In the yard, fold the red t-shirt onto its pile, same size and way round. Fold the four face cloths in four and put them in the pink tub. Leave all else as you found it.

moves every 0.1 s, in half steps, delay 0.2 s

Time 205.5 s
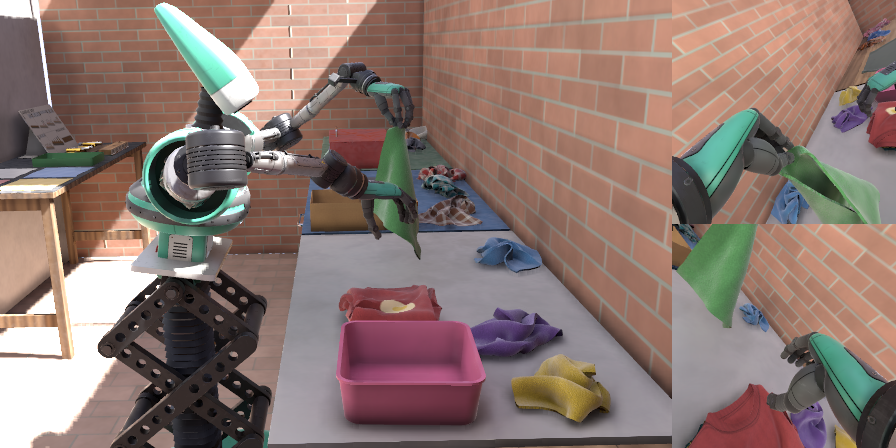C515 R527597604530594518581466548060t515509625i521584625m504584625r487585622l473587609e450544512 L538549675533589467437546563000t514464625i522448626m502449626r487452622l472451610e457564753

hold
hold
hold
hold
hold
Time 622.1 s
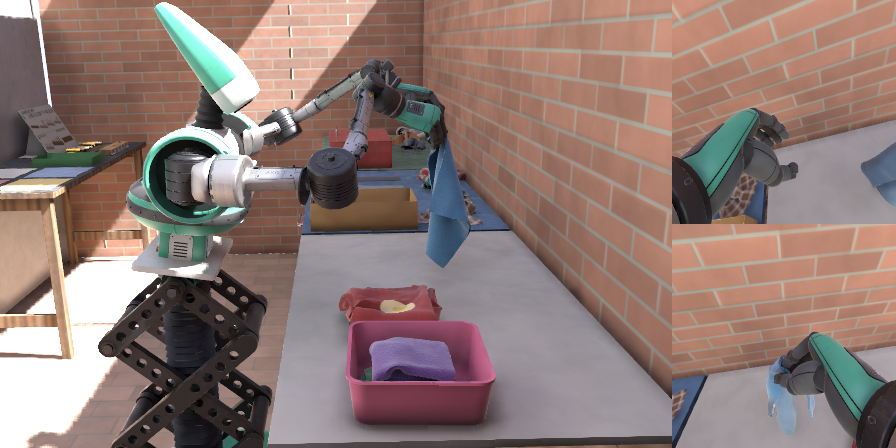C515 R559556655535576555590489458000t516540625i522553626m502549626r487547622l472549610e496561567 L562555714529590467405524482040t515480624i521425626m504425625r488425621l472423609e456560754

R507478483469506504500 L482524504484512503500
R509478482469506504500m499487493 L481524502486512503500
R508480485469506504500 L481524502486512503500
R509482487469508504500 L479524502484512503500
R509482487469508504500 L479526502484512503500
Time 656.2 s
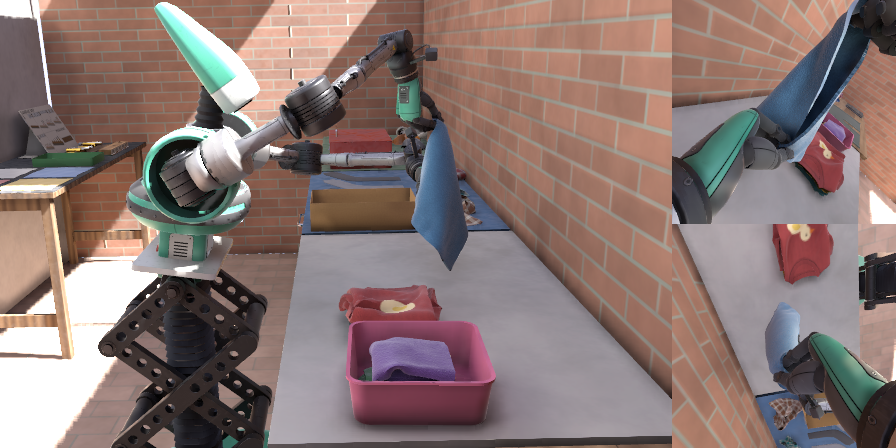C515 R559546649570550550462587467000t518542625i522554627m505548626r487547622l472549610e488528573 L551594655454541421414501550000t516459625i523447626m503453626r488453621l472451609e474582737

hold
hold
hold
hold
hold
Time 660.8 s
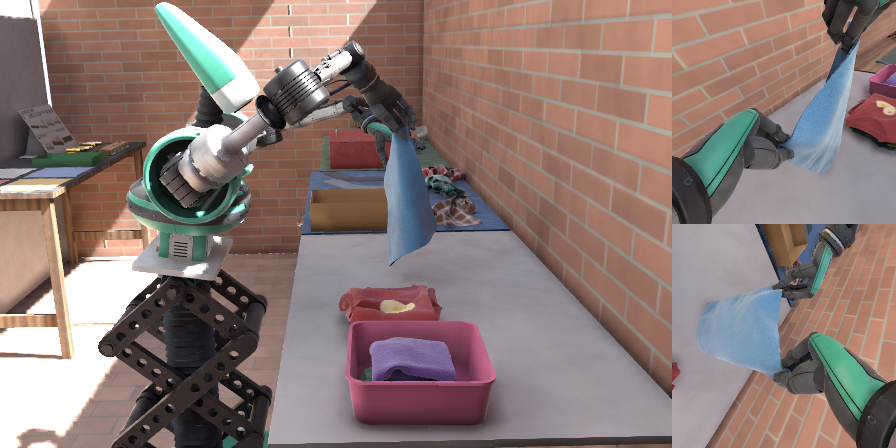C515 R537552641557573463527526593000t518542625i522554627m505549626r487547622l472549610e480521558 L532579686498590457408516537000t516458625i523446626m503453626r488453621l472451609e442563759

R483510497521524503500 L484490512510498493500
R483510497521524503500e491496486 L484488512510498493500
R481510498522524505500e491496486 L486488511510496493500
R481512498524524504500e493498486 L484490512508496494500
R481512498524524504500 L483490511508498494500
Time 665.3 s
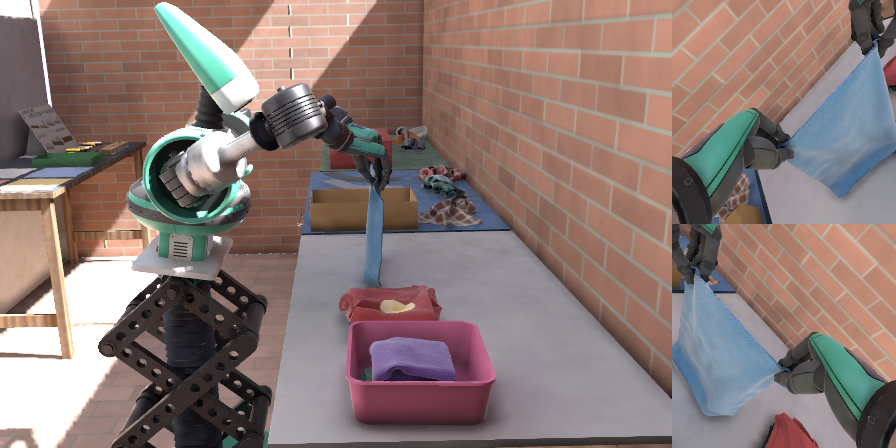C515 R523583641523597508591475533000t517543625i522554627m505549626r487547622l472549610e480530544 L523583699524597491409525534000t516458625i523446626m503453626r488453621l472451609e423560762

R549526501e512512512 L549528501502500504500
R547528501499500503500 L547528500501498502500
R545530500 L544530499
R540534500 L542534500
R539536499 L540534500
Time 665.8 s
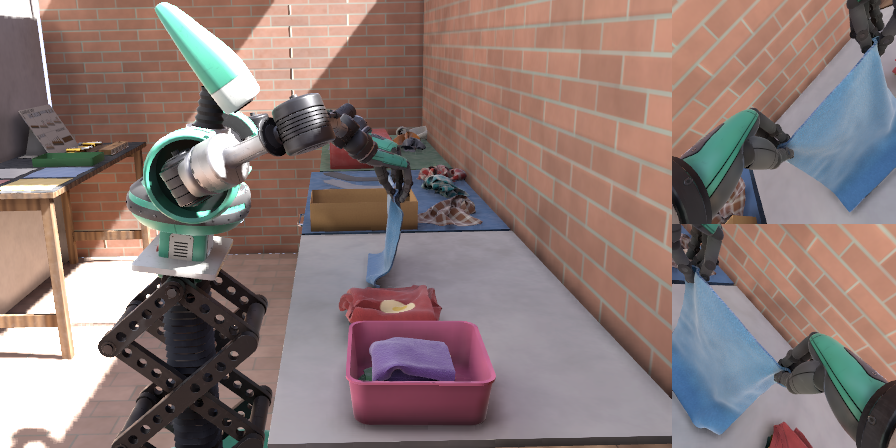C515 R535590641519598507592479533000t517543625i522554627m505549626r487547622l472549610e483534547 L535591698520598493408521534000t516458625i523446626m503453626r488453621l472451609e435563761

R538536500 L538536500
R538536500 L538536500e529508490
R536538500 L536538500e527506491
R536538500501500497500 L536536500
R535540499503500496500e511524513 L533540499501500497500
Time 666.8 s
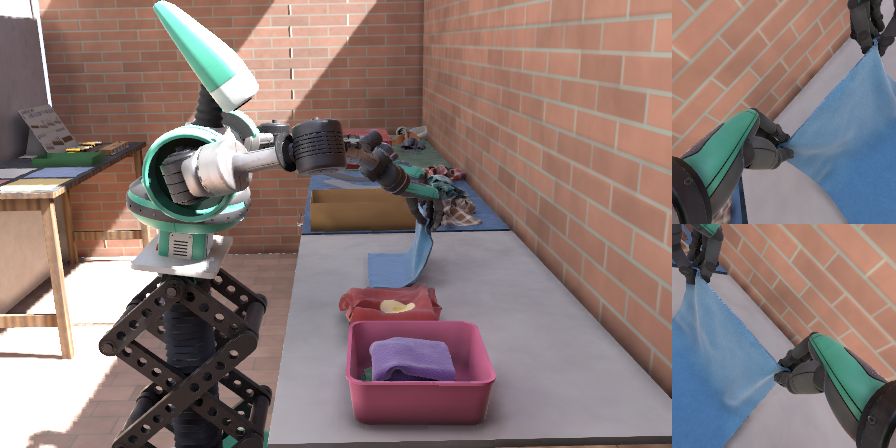C515 R554609641521597508591477533000t517543625i522554627m505549626r487547622l472549610e490545552 L554610698522597492409523533000t516458625i523446626m503453626r488453621l472451609e450569756

hold
R500498500501500497500 L498498501
hold
R499500498500500500500
R499500498
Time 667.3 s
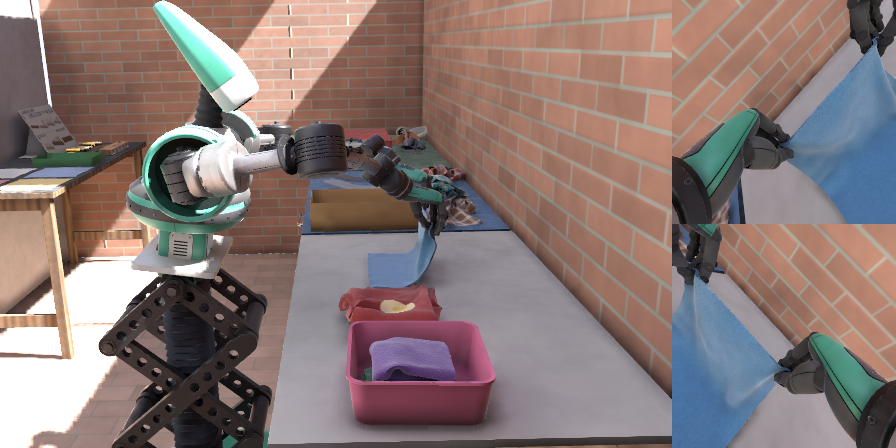C515 R556611641523597508591475533000t517543625i522554627m505549626r487547622l472549610e491547553 L556611699523597492409524534000t516458625i523446626m503453626r488453621l472451609e451570756

hold
hold
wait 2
R498500501 L497500499
R489502501501502497500 L491502500499500498500
R479506502503504496500 L480506501498498496500
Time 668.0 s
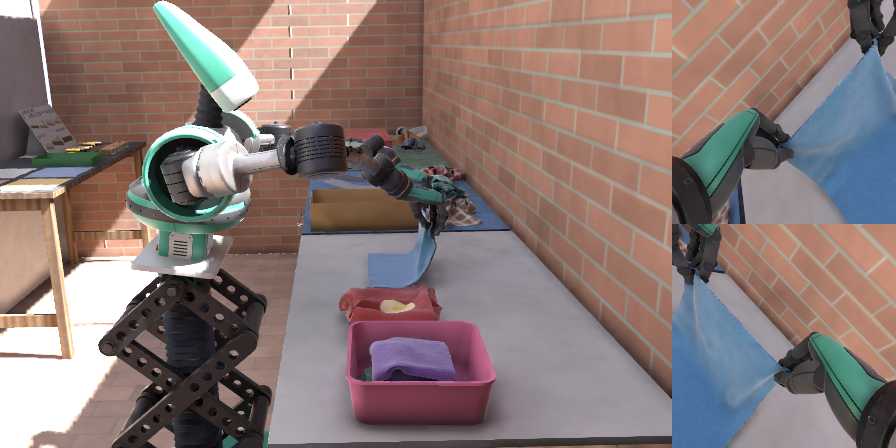C515 R556611641523597508591476533000t517543625i522554627m505549626r487547622l472549610e491547552 L556611698523597492409524534000t516458625i523446626m503453626r488453621l472451609e451570756

R469510500502506495500 L471512501497498495500
R462514500502508495500e501506497 L464516500497498495500
R461520501502508495500e502506499 L462520500497498495500
R461524501502508495500e504512503 L463522502497496495500
R462524500503508492500e504514503 L465522501499496494500
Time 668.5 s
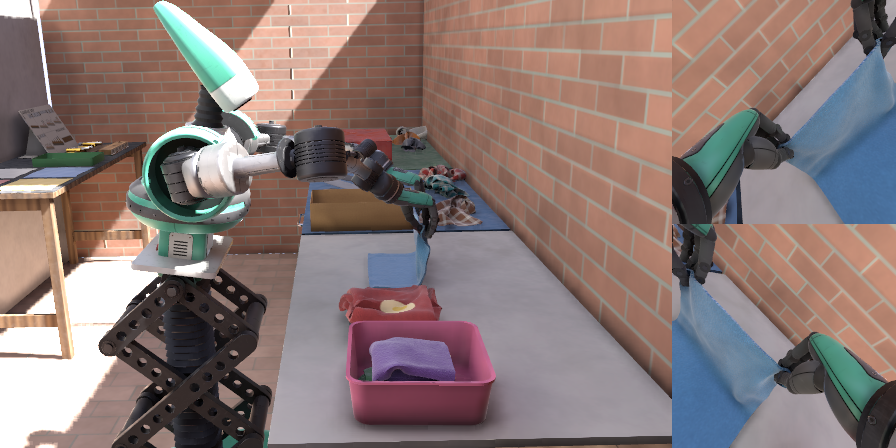C515 R550613641527596509592472529000t517543625i522554627m505549626r487547622l472549610e491549551 L551614698527596491410528532000t516458625i523446626m503453626r488453621l472451609e445570758

R460528500501508493500 L464526500499498494500
R462532500502506495500 L466530499497498495500
R465532501502506495500 L467532501497498495500
R467534501502506495500 L469534500498498496500
R469534500500506496500 L471534501498498496500
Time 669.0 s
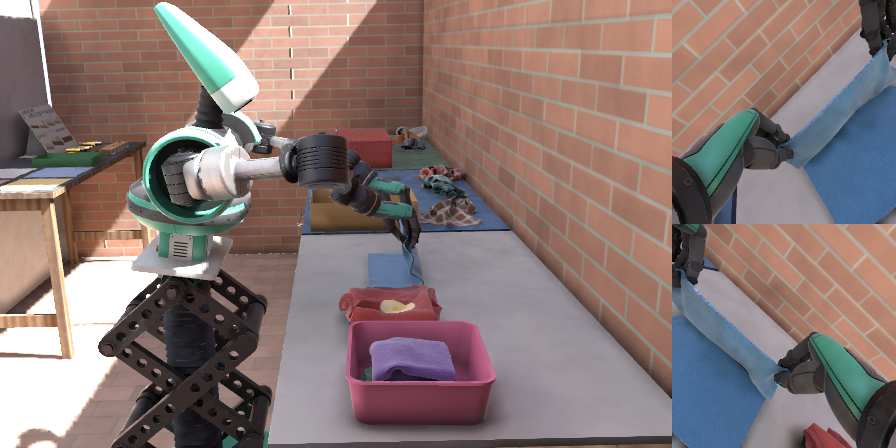C515 R540620641533594508591466522000t517543625i522554627m505549626r487547622l472549610e492553552 L542620699532594490410534529000t516458625i523446626m503453626r488453621l472451609e437569760

R473536500501504497500 L475534499498500496500
R474538502501502497500e506520513 L476536501500500496500
R476540501501502497500e506520517 L478538500
R478540500501502497500 L479540502499498498500
R480538501 L482538500499498498500
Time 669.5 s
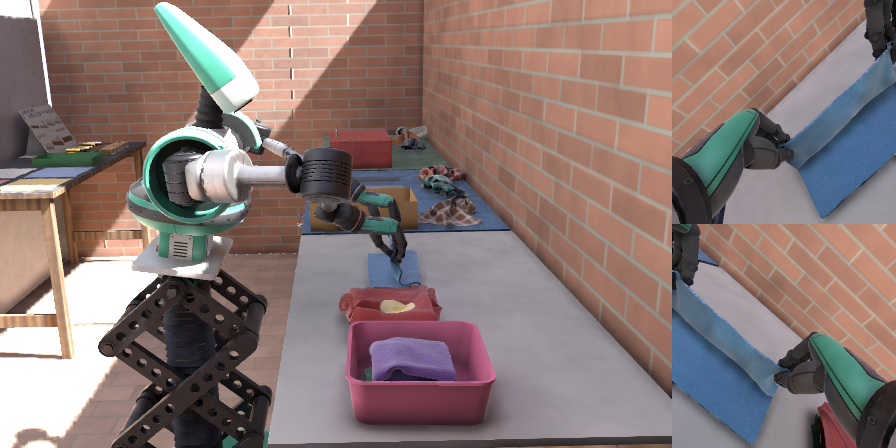C515 R533629641537593508591463518000t517543625i522554627m505549626r487547622l472549610e493560555 L535629698536593489412538528000t516458625i523446626m503453626r488453621l472451609e432568761

R484534499499502498500 L485532501
R488526499 L491524500499500498500
R493518499 L494518501
R496510500 L496512500
L497504499
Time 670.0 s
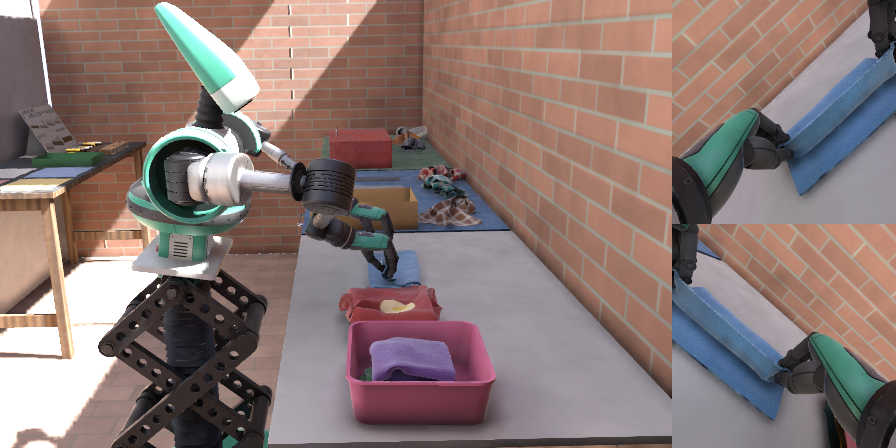C515 R528639641538592507590461517000t517543625i522554627m505549626r487547622l472549610e494566557 L531638699538592489412539527000t516458625i523446626m503453626r488453621l472451609e431569761

hold
hold
Rt503537479 L500498500
R503498501501500502500t502528485i497481492m500494495r500504501l499503500 L500496500501500502500t503470484i497517492m501505495r499496501l499496500
R504496500t500505496i499498498m499509500r499514502l498512501 Lt500493495i498500497m500489500r499489501l498487501
R504496498499500503500t498484500i499513500m499521502r500521500l499518501 L500496500501500502500t498515499i498488499m500480500r499480500l499478501
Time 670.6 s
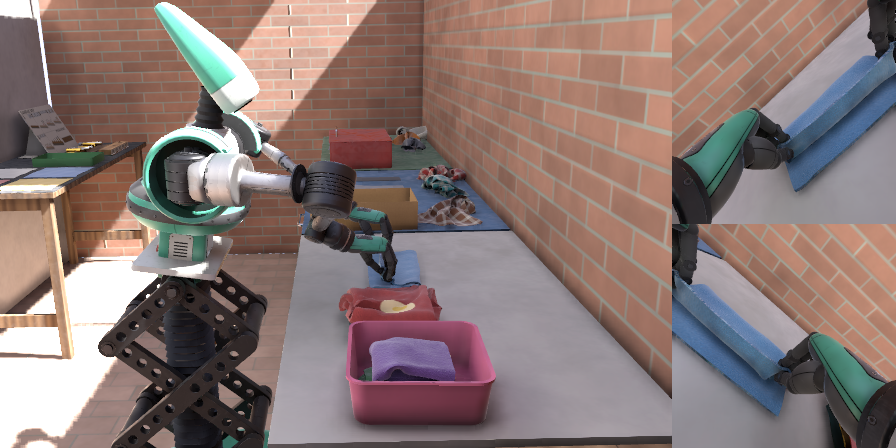C515 R528640641538592507590461517000t517543625i522554627m505549626r487547622l472549610e494567558 L530639699538592489412539527000t516458625i523446626m503453626r488453621l472451609e432570761

R502496499t497480500i498512498m500516500r500515499l500519500 L500496500502500504500t498520500i498485500m501482501r500485500l501483500
R503496501499500503500t499478501i498517498m500514498r501508499l501511499 Lt499523501i497484500m501484500r501492499
R503496501t499490500i499508499m500505498r501506499l501506499 L502496499501500502500t500511501i499493500m501493500r501494500l501496499
R502496499501500502500t500498500r500504500 L500496500501500502500t500502500m500497500
Rr500503500 L500496500r500496500
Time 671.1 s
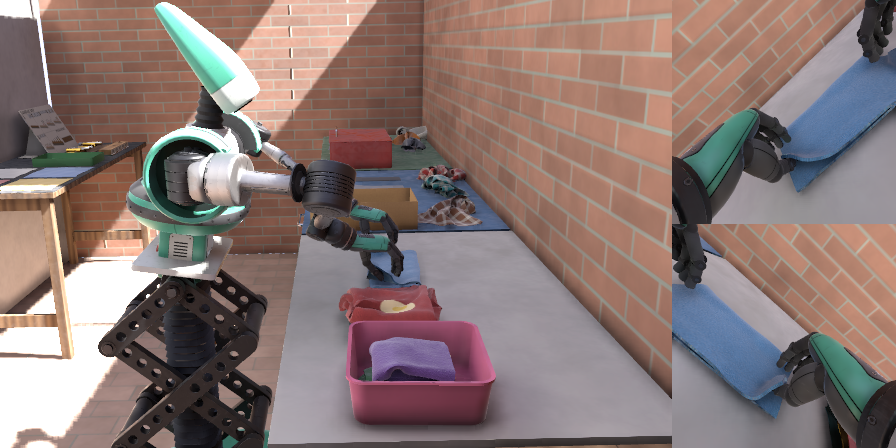C515 R529639641536593507591463517027t515525624i522567625m504568626r487567622l472570610e494566557 L530639699535593490411537527028t515475624i522431626m504432626r487434622l472430610e432569761

R500498500 Li500501500
Rt500501500i500499500
hold
R500498500498500501500 L500498500
R496488500498500505500e500484500 L497488499500500504500
R491474500499500507500e498476496 L494474501502500508500
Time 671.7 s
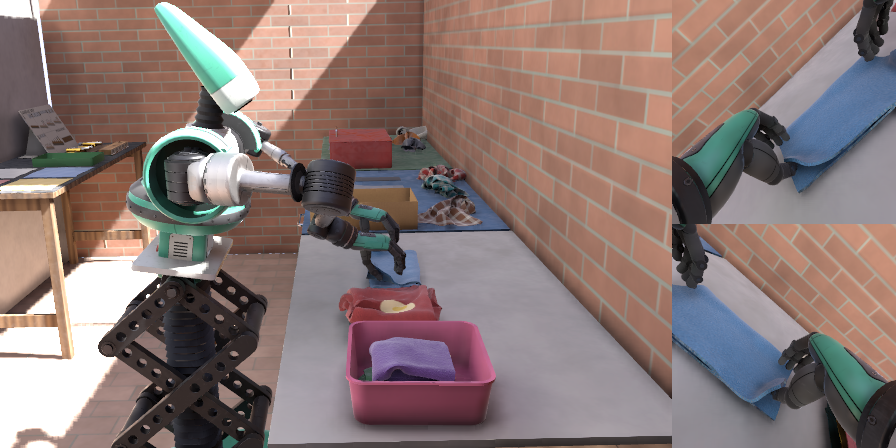C515 R529639641536593507592464517032t515523624i521570625m504571625r488571622l472573609e494566557 L530638699535593490411536527033t515477624i521430625m504429626r487429622l472427609e432569761

R488464499498500510500e497470490 L491462500503500510500
R488460499498498510500e496470487 L488460499503500510500
R494458501498496510500 L488462499503502510500
R502460504498494510500 L490462503503504507500
R507464505496486511500 L492466506503508507500
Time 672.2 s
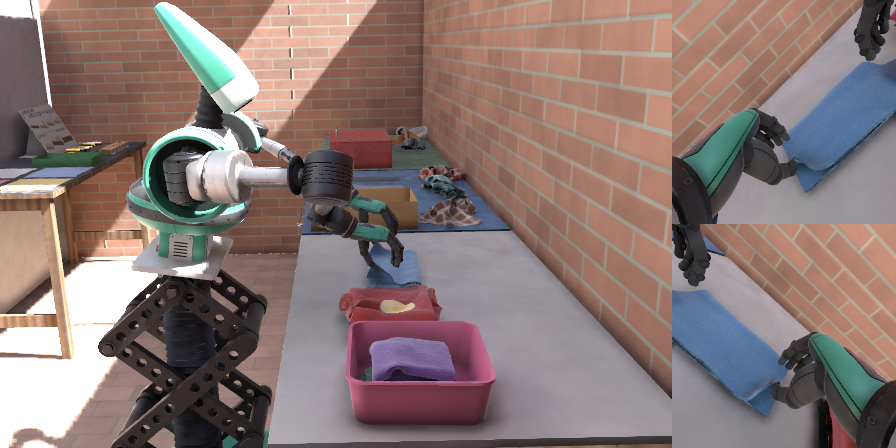C515 R526632641529595506594470518032t515523624i521570625m504571625r488571622l472573609e494560555 L528632699529595491409530527033t515477624i521430625m504429626r487429622l472427609e430567761

R512466507497480508500 L494470510503512505500
R510478506499484503500 L496482506
R504490503 L499492503
hold
hold
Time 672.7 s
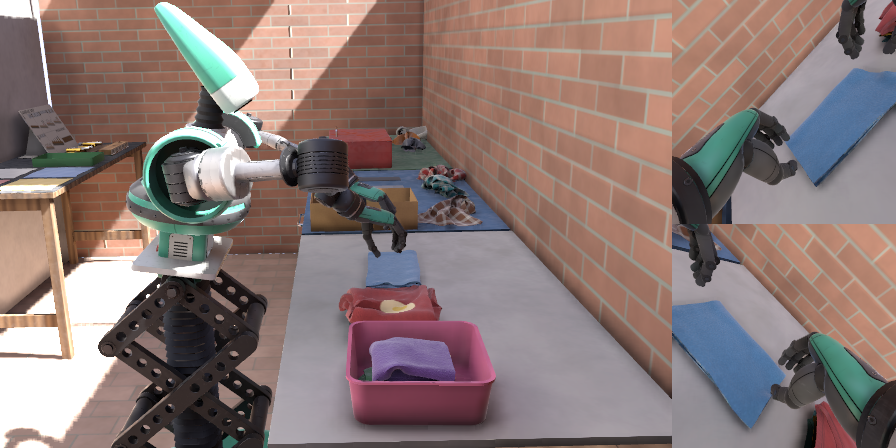C515 R528624643522597507593477529032t515523624i521570625m504571625r488571622l472573609e491554551 L526624700523597492409525534033t515477624i521430625m504429626r487429622l472427609e426563762

R507488505499484503500t500497500i500504500m500503500r500503500l500504500 L497490508499508503500
R515476513498468505500t500491500i500509500m500509500r500509500l500509500e489476481 L494480516500516504500
R520472515496462506500t500486500i500514500m500514500r500513500l500514500e488468484 L494476521502520504500
R517480516496460506500t500483500i500516500m500516500r500515500l500515499e490474489 L495480518502520504500
R514488515498462505500t500484500i500516500m500515500r500516500l500513497e493480495 L498482519502516504500
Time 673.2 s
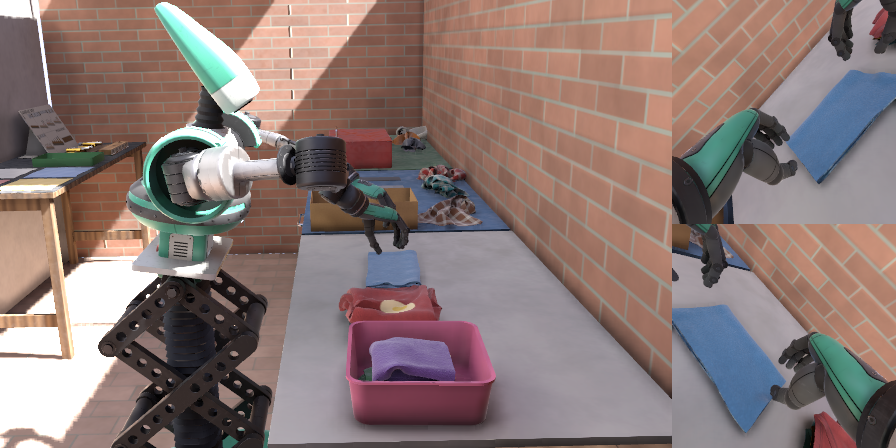C515 R529621644520598509589479540039t515520624i521574625m504574625r488574622l472577610e490552549 L526622702521597491411523539033t515477624i521430625m504429626r487429622l472427609e425562762

R511494514498466505500i500510500e496482502 L497484517502514504500
R509498514495468504500l500504498e500482509 L496486515501512502500
R507500514495468504500l500501500e501476515 L495488513501510502500
R507502514497468504500 L496488515502510504500
R508498516497470504500 L497486517502510504500
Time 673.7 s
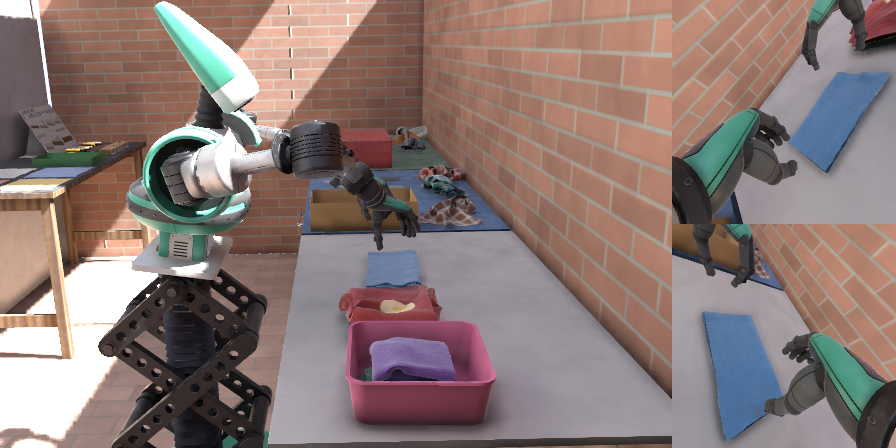C515 R533618648511599510572485567079t515500624i521594625m504594625r487595622l472595607e489546549 L524618706517598490417520552033t515477624i521430625m504429626r487429622l472427609e423560762

R507502514495470503500l500501500 L496490515502510504500
R507502514495468503500 L496490515501508502500
R508502516496468502500 L496490515501508502500
R506504517496468502500 L496490515501508502500
R505508515496468502500 L498492514501508502500
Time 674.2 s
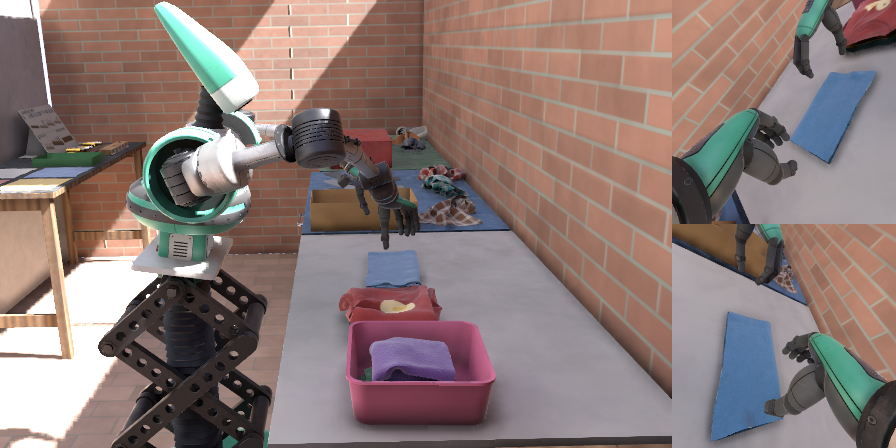C515 R534619652506599509551490585080t515499624i521594625m504594625r488595622l472595607e490542555 L523615710514598490421517559033t515477624i521430625m504429626r487429622l472427609e422559762

R503510516496468502500 L498492514501508502500
R503512516496468502500 L499494516503506501500
R502512517496468502500 L496494515503504501500
R501512515497472499500 L498496514501504502500
R502514513497476499500 L500498513501504502500
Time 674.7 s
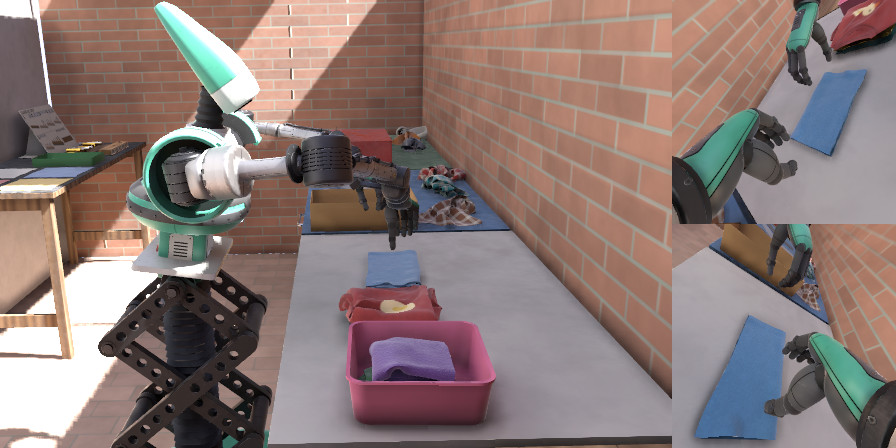C515 R536621656501600506525494597080t515499624i521594625m504594625r488595622l472595607e494554558 L523613714512599490425516564033t515477624i521430625m504429626r487429622l472427609e421559761

R503512510497480499500 L498500510
R500508509498486501500 L499498507
R499504503
R498502501500498500500e502498504
Re500492500
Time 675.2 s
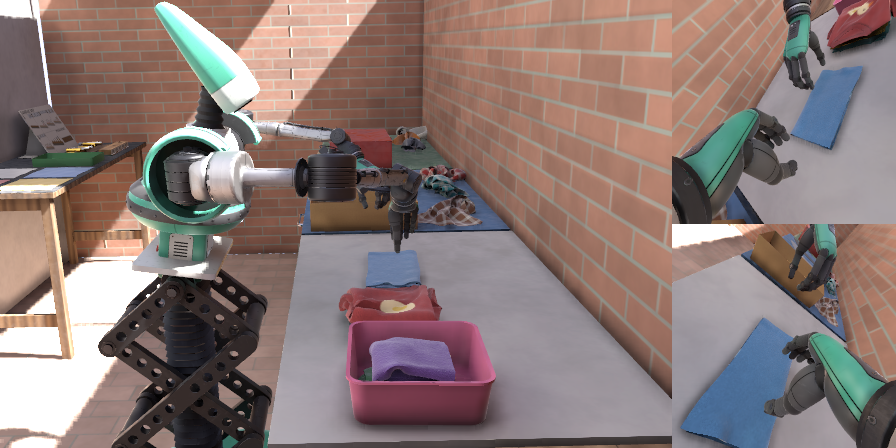C515 R536624660500600504505496600080t515499624i521594625m504594625r488595622l472595607e496562563 L522612717511599491427514566033t515477624i521430625m504429626r487429622l472427609e421559761

hold
hold
R497504504
R496510511
R494516516498502501500
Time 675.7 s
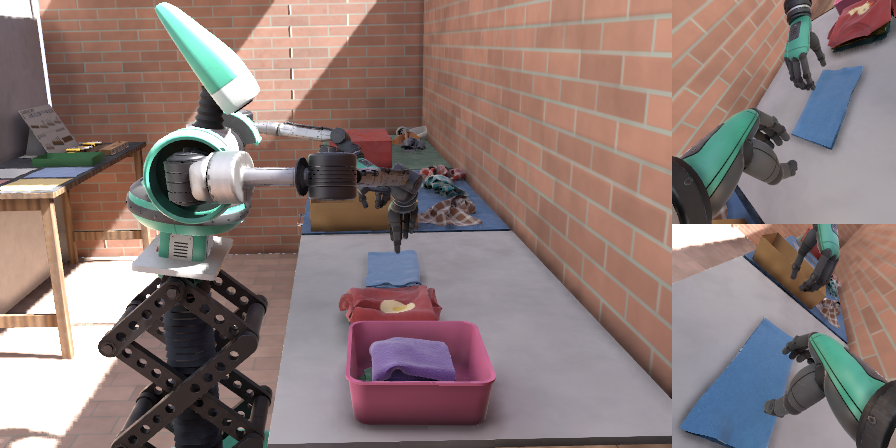C515 R536625660500600504504496600080t515499624i521594625m504594625r488595622l472595607e496561563 L522612718511599491427514566033t515477624i521430625m504429626r487429622l472427609e421559761

R494520519
R492522520
R493522517499502498500
R492524515
R494524514
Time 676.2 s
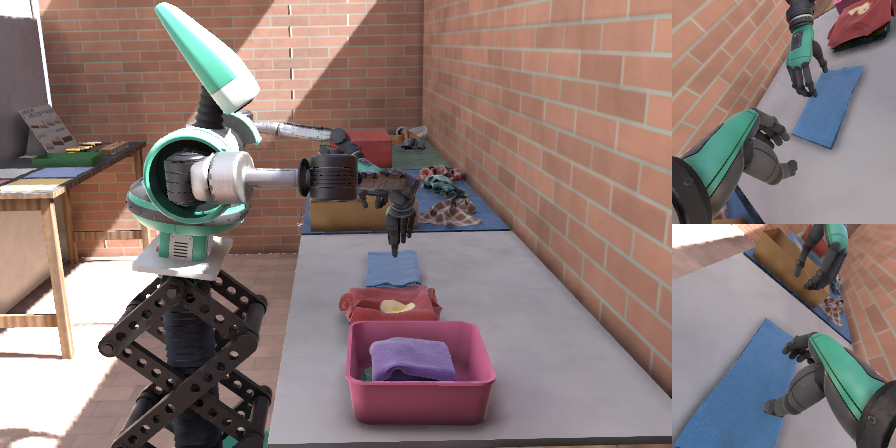C515 R534629664500600503505497600080t515499624i521594625m504594625r488595622l472595607e496563567 L522612718511599491427514566033t515477624i521430625m504429626r487429622l472427609e421559761

R495526512
R495526509
R496528506
R498528505
R497528504e501508511
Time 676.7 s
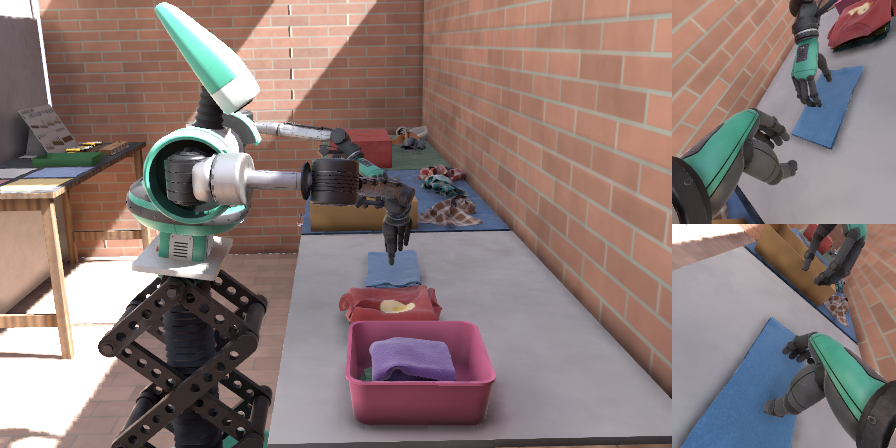C515 R533636667500600502505498600080t515499624i521594625m504594625r488595622l472595607e497566570 L522612718511599491427514566033t515477624i521430625m504429626r487429622l472427609e421559761

R497524504
R499518503
R498514501
hold
hold
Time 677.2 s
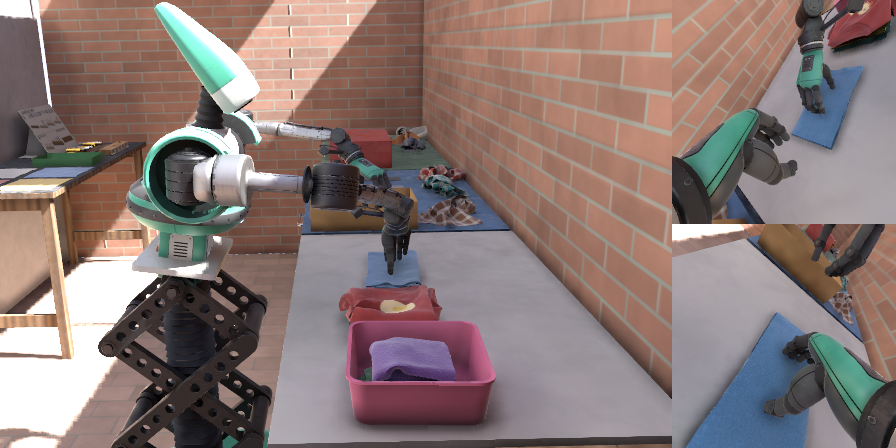C515 R532642668500600502505498600080t515499624i521594625m504594625r488595622l472595607e497569572 L522612718511599491427514566033t515477624i521430625m504429626r487429622l472427609e421559761

hold
Rt500505500i500494500m500495500r500496500l500495502
L500500500
Rt500506500i500494500m500495500r500496500l500495502
Rt500506500i500494500m500495500r500495500l500495501
Rt500506500i500494500m500495500l500496500
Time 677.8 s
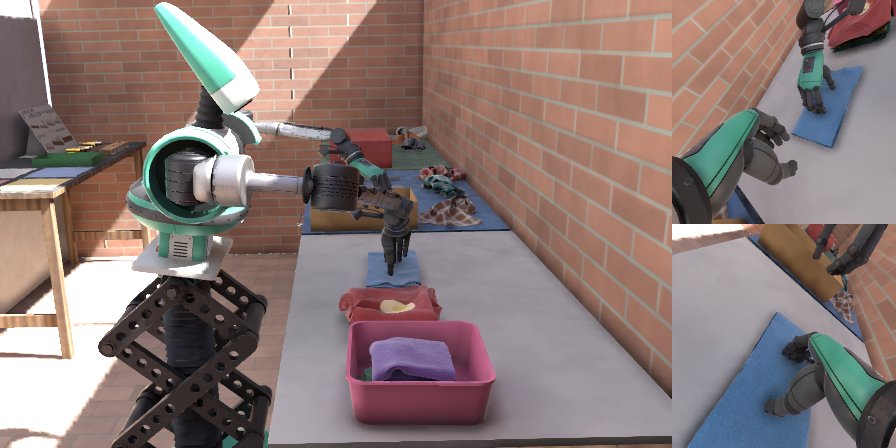C515 R532643668501600502505498600074t515501624i521590625m504591625r488592622l473591609e497569573 L522612718511599491427514566033t515477624i521430625m504429626r487429622l472427609e421559761

Rt501506500i500494500m500495500r500495500l500497500
Rt501506500i500494500m500495500r500495500l500497499
Rt500506500i500495500m500495500r500495500l500496500
Rt500506500i500495500m500495500r500495500l500496500
Rt500506500i500495500m500495500r500495500l500495500
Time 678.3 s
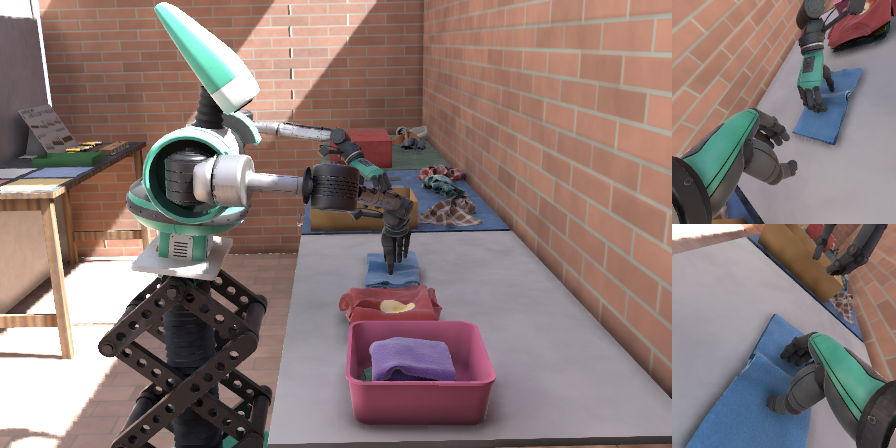C515 R532643668501600502505498600061t515507624i521582625m504584625r488585622l473584609e497569573 L522612718511599491427514566033t515477624i521430625m504429626r487429622l472427609e421559761

Rt500505500i500495500m500495500r500495500
Rt500505500i500495500m500495500r500495500l500496500
Rt500505500i500495500m500495500r500495500l499495500
Rt500505500i500495500m500495500r500495500
Rt500505500i500495500m500495500r500495500l500495500
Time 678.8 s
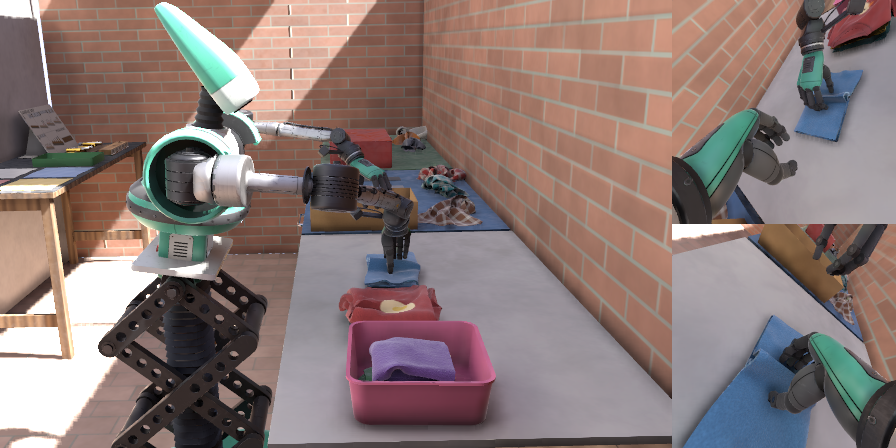C515 R532643668501600502505497600048t515513624i521575625m504577625r488577622l473578609e497569572 L522612718511599491427514566033t515477624i521430625m504429626r487429622l472427609e421559761

Rt500505500i500495500m500495500r500495500l500495500
Ri500495500m500495500r500495500l500495500
Rt501505500i500495500m500495500r500494500l500495500
Rt501505500i500495500m500495500r500494500l500495500
Rt500505500i500494500m500494500r500494500l500495500
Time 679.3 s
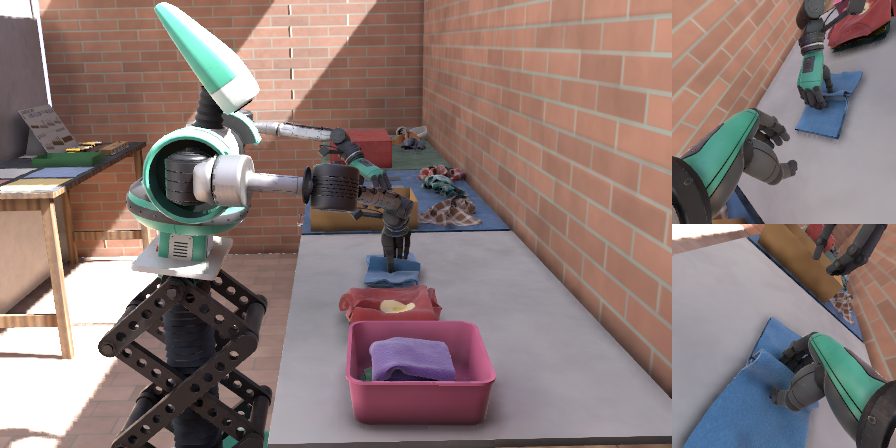C515 R532643668501600503505497600036t514518624i521569625m504570625r488569622l472570609e497569572 L522612718511599491427514566033t515477624i521430625m504429626r487429622l472427609e421559761

Rt500506500i500494500m500494500r500494500l500495500
Rt500506500i500493500m500494500r500494500l500495500
Rt500507500i500492500m500494500r500494500l500495500
Rt501507500i500492499m500494500r500494500l500495500
Rt501507500i500491499m500494499r500494500l500495500
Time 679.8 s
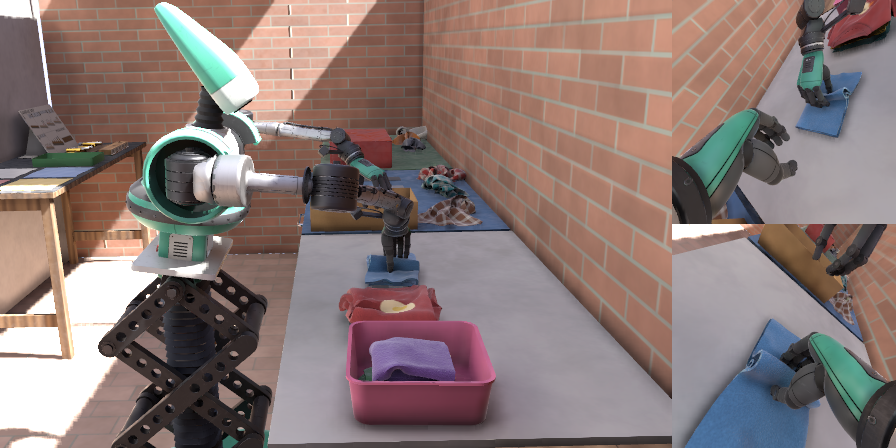C515 R532643668501600503505497600025t514523625i521563626m504562626r488560622l472562609e497569572 L522612718511599491427514566033t515477624i521430625m504429626r487429622l472427609e421559761

Rt501508500i500492499m500493499r500494500l500495500
Rt500509499i500492499m500494499r500494500l500495500
Rt501504499i499492498m500494500r500494499l500495500
Rt501503499i499496499m500494500l500495500
Rm501494500
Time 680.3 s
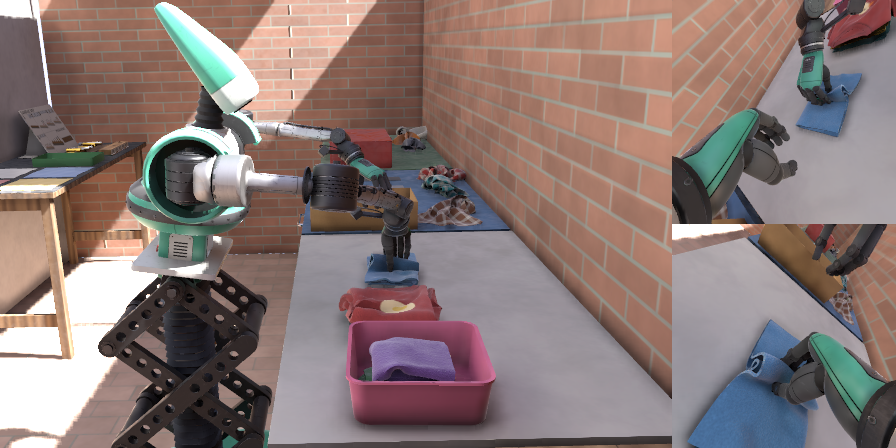C515 R532643668501600503505497600012t514527626i522554627m504554626r488551622l472554609e497569572 L522612718511599491427514566033t515477624i521430625m504429626r487429622l472427609e421559761

Rt502515497i499493497m501497498
Rt503530491i499485494m501494496
Rt505542483i498478490m501491494
Rt506542480i497477489m501489494
Rt506542480
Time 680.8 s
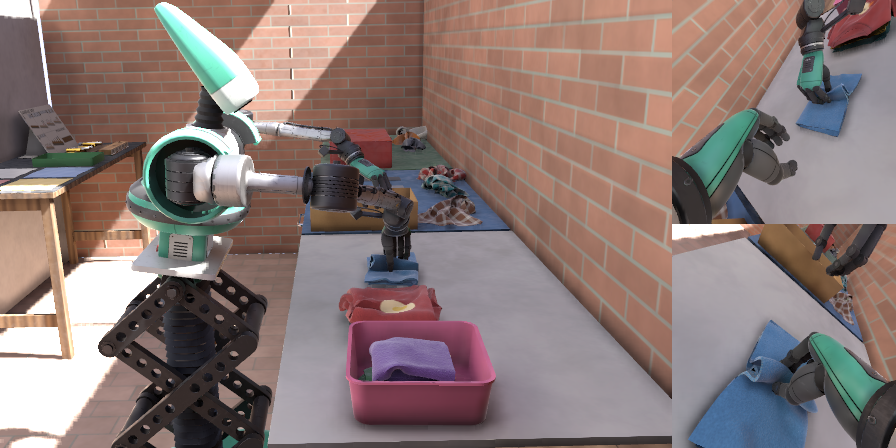C515 R532643668501600503505497600007t514529625i522551626m504551626r488547621l472549609e497569572 L522612718511599491427514566033t515477624i521430625m504429626r487429622l472427609e421559761

Ri497477489m500488494
Rt506542480
Ri497477488
hold
hold
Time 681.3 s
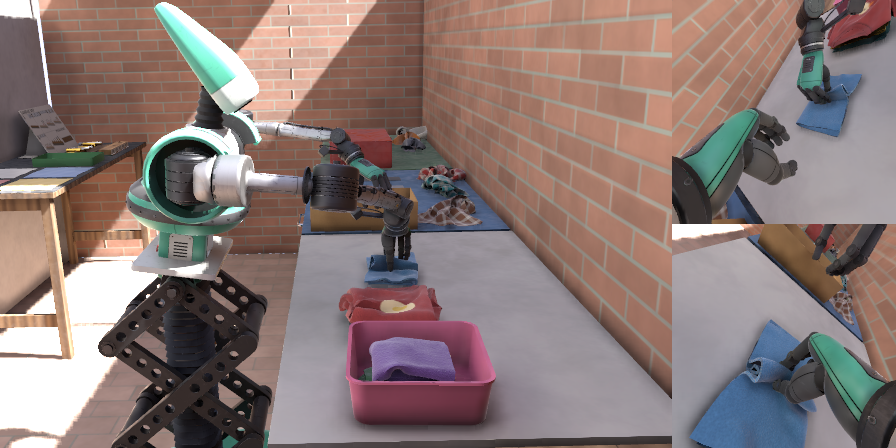C515 R532643668501600503506497600005t514530625i521550625m509550626r487547621l472549609e497569572 L522612718511599491427514566033t515477624i521430625m504429626r487429622l472427609e421559761

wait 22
R500484500
R499464498
R502442499
R499430498
R499420498e499456489
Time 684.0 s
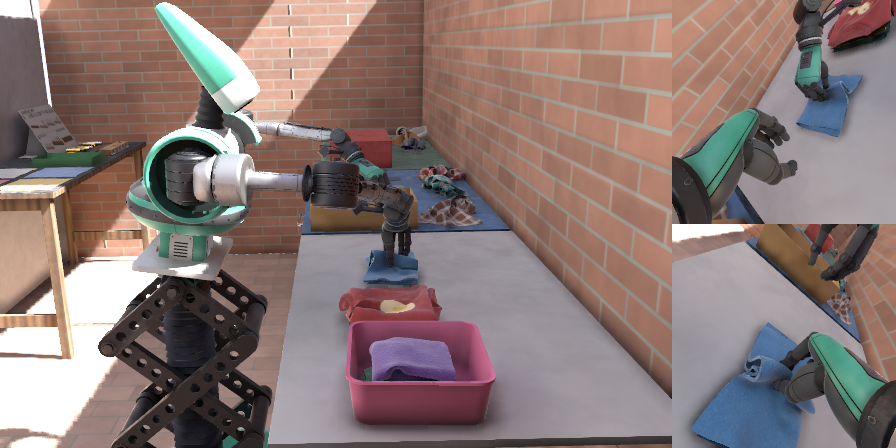C515 R532638668500600502506498600005t514531625i522550626m509551626r487547621l472549609e497568572 L522612718511599491427514566033t515477624i521430625m504429626r487429622l472427609e421559761

R498416496500502500500e497450488
R497414490e494452483
R497412486501504502500e491452478
R497418479501506502500
R496426478500508500500
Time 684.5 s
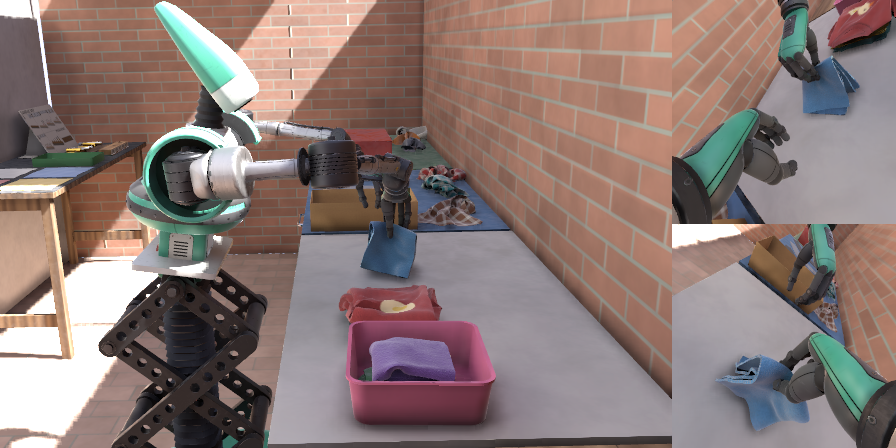C515 R532617667501600503507497600005t514531625i522550626m509551626r487547622l472549609e496556568 L522612718511599491427514566033t515477624i521430625m504429626r487429622l472427609e421559761

R496434469500510500500
R496440460500514500500
R494446447500520500500
R493452435500526500500e466456439
R492456424501530502500e458456432
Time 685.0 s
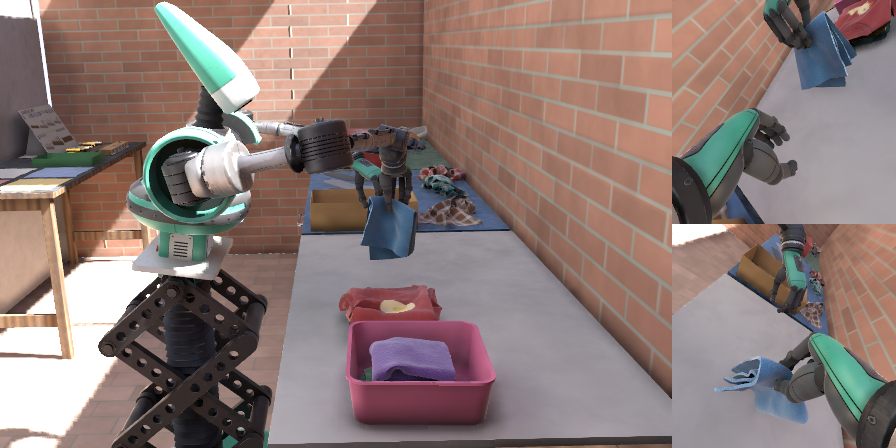C515 R531599659501600504517496599005t514531625i522550626m509551626r487547622l472549609e493546559 L522612718511599491427514566033t515477624i521430625m504429626r487429622l472427609e421559761

R491458418501532502500e453462432
R490466416498532501500e450468433
R492470415498532501500e446474435
R489480418498530501500e448480443
R488486421498530501500
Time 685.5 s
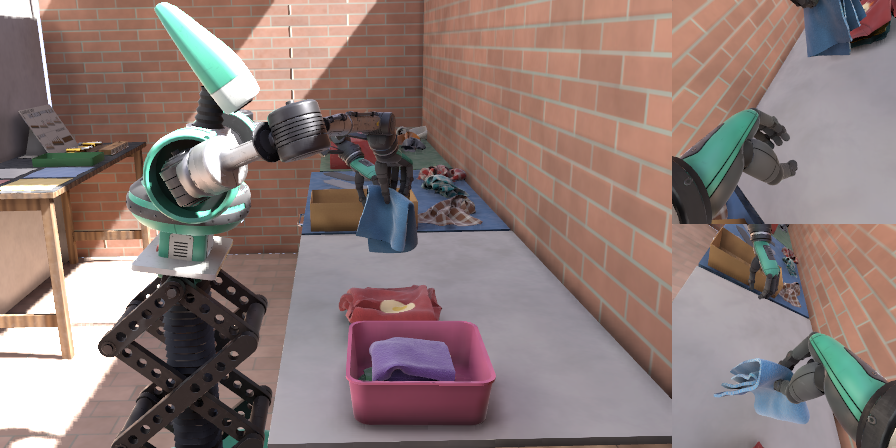C515 R529589638502600504543496590004t512531625i522550626m509551626r487548622l472549609e482536542 L522612718511599491427514566033t515477624i521430625m504429626r487429622l472427609e421559761

R488488421498530501500
R487492419498530501500
R487492419496530502500r500499500
R486490420496530502500e445508456
R485490418497530504500e443514456
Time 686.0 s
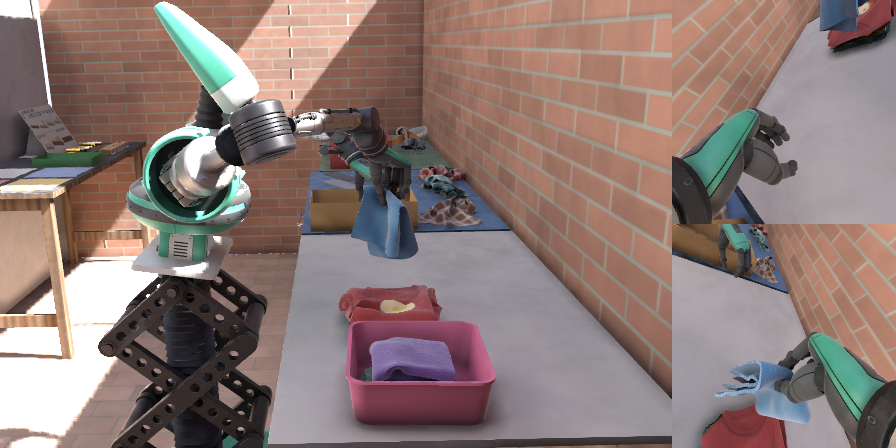C515 R526586617503600503566496575004t511531625i522549625m509551626r487548622l472549609e467535526 L522612718511599491427514566033t515477624i521430625m504429626r487429622l472427609e421559761

R482492418497530504500e441520457
R482494418496530502500e442528459
R482496418496530502500e444534463
R482498418497528504500e446540466
R480496418497526504500e448546470
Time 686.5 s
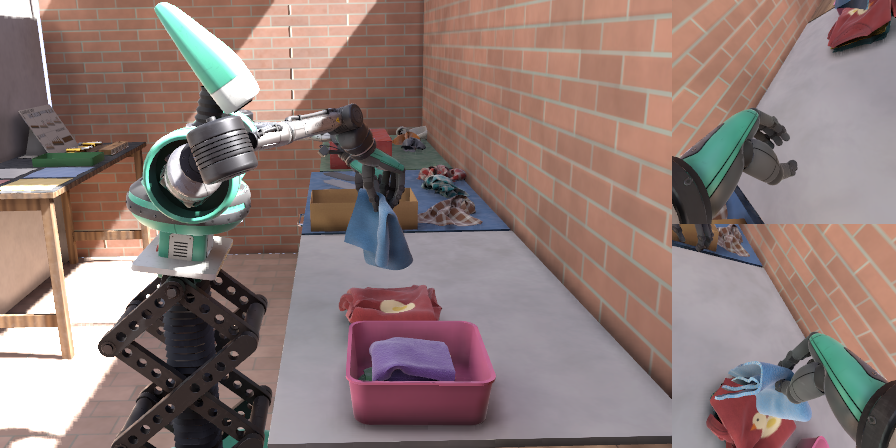C515 R521584596502600502584498555004t510532624i522549625m509552626r487548622l472549609e452540514 L522612718511599491427514566033t515477624i521430625m504429626r487429622l472427609e421559761

R479498419496526502500e449554474
R479500419496526502500
R477502420497526504500
R475500421499526503500
R470500421499526503500
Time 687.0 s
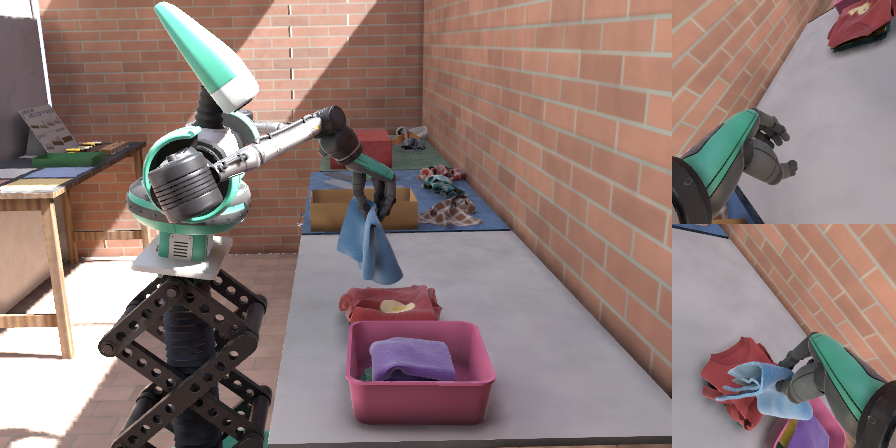C515 R516584575500600501594500533004t509532624i521549625m509552626r487549622l472549609e438553506 L522612718511599491427514566033t515477624i521430625m504429626r487429622l472427609e421559761

R470502419497526504500
R468504420497524504500
R468504420497524504500e453554505
R467504423497522504500e454554507
R465504424497518504500r502493497e456552510
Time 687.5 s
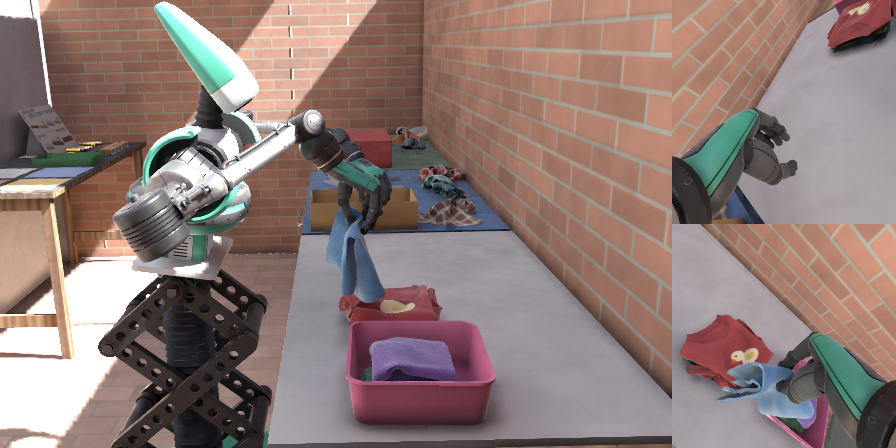C515 R508585555499600501599501511003t508532624i521548625m509552627r487549623l472549609e423568504 L522612718511599491427514566033t515477624i521430625m504429626r487429622l472427609e421559761

R463508424497514504500i497479489e456550515
R464506426499512503500e460546517
R465510428499510503500e462542518
R463516429498508505500e465540519
R462522432
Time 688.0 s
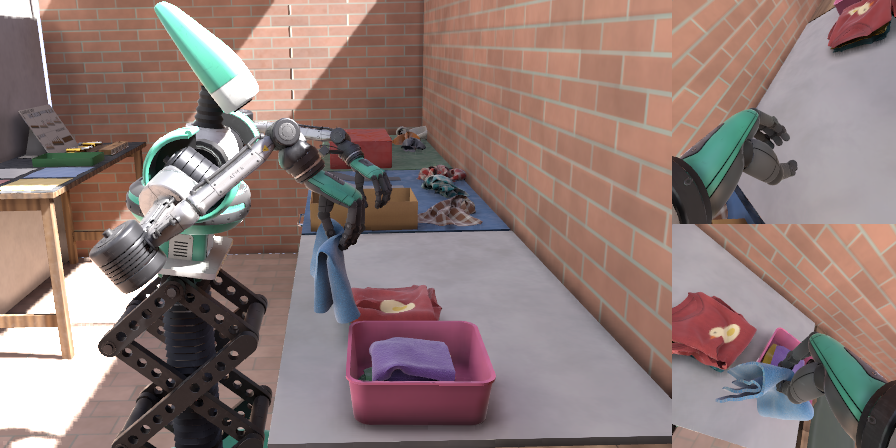C515 R499586536497600501600503496003t508532624i521548625m509552627r488547622l472549609e411582508 L522612718511599491427514566033t515477624i521430625m504429626r487429622l472427609e421559761

R461526434499504503500
R462530441500504504500
R467528450
R474522461499502503500e480520519
R482518471
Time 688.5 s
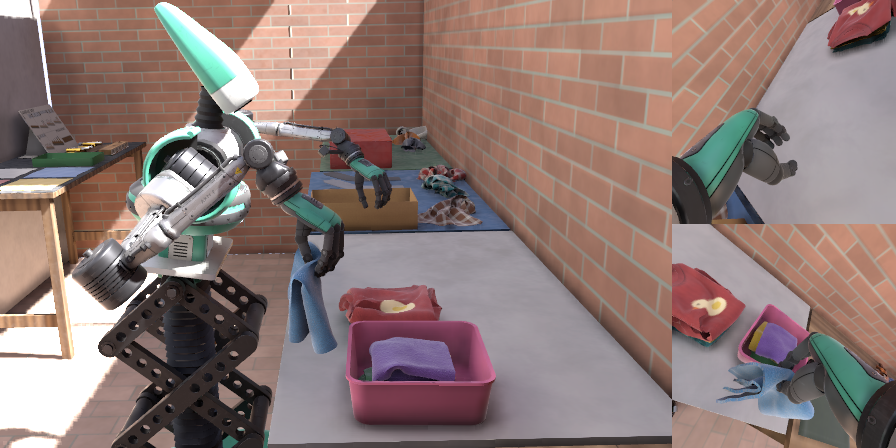C515 R489593519494600501600506492003t508532624i521548625m509552627r488547622l472549609e401592514 L522612718511599491427514566033t515477624i521430625m504429626r487429622l472427609e421559761

R490510485
hold
R500498500499500503500
hold
hold
